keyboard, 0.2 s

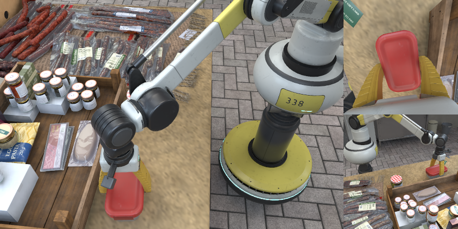R -125 720 391, -1 100 -1, -100 -1 -3, 94. Camera 769, 0 73 68, 100 0 0

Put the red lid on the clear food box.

> z10
